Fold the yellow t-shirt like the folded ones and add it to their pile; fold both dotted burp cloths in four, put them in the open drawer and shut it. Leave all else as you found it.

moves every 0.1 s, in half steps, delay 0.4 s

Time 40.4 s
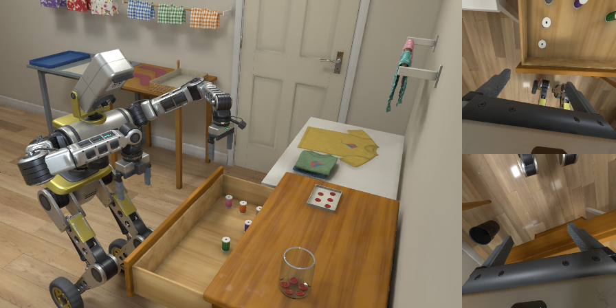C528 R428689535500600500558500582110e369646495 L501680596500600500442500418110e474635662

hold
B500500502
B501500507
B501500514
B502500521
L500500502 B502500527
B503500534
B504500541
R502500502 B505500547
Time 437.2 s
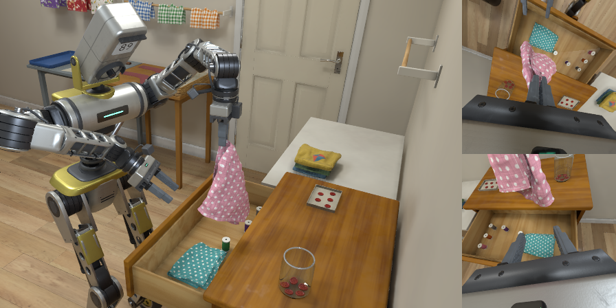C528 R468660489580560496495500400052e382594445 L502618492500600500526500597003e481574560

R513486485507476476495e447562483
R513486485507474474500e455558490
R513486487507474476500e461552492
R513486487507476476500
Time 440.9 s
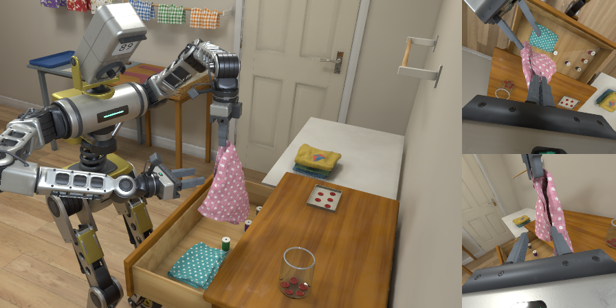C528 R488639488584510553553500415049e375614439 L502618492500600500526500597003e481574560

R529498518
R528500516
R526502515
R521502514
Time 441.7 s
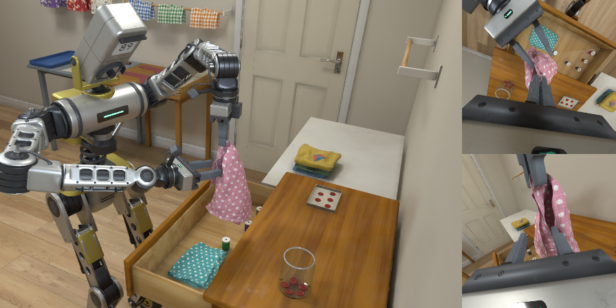C528 R499638495584510553553500415049e387616441 L502618492500600500526500597003e481574560

hold
hold
hold
hold
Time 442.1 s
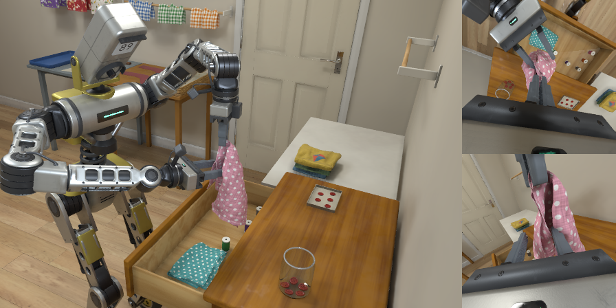C528 R501638496584510553553500415049e388617441 L502618492500600500526500597003e481574560

hold
hold
hold
hold
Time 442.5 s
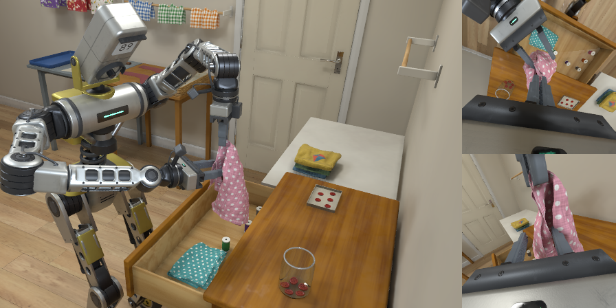C528 R501638496584510553553500415049e388617442 L502618492500600500526500597003e481574560

hold
hold
hold
hold
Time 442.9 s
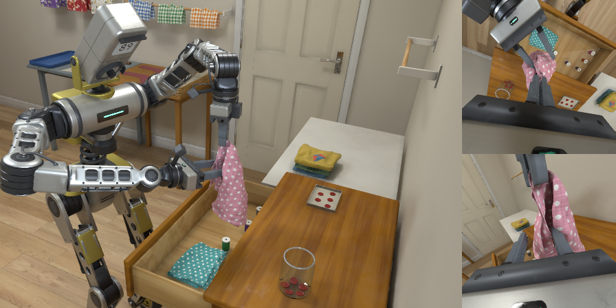C528 R500638496584510553553500415049e388617441 L502618492500600500526500597003e481574560

R500506500
R500512498
R501518496500498500500
R501522496
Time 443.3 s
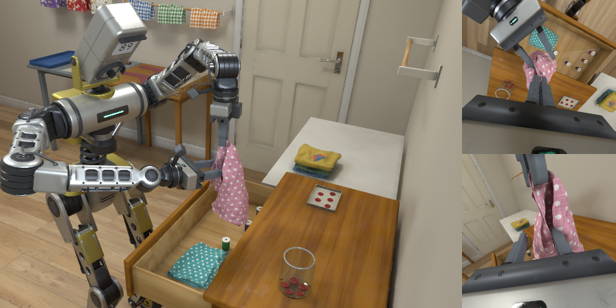C528 R500638496584510553553500415049e388617441 L502618492500600500526500597003e481574560

R502524498
R500526498
R497524497
R497524497
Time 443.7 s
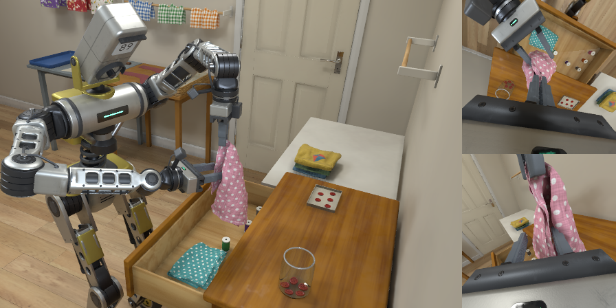C528 R501642495584510554554500416049e389618442 L502618492500600500526500597003e481574560

R497520497
R498518498
R500512498
R500510498
